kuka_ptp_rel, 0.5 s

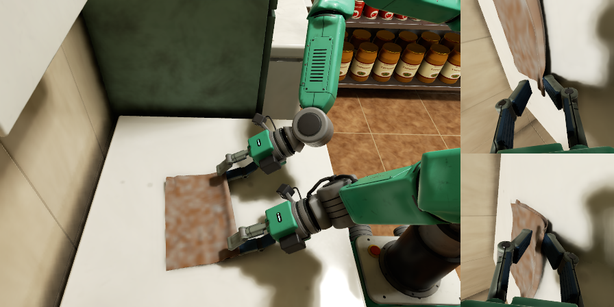R joints 106 5 52 97 36 58 26, 628 -6 882, 81 11 -57, -57 -8 -82, 18. L joints 122 5 29 113 -142 -57 53, 600 169 881, 81 12 -57, -57 -8 -82, 20. Torso joints 273. Base. Camera 632 463 1491, -2 -65 -76, -100 -1 3

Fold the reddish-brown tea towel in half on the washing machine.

R: PTP_REL {A1 8.57, A2 3.09, A3 4.42, A4 5.32, A5 19.25, A6 -1.48, A7 -11.25}
R: GRIP(20.4)
L: PTP_REL {A1 11.80, A2 1.88, A3 2.36, A4 5.10, A5 17.72, A6 9.84, A7 -11.51}
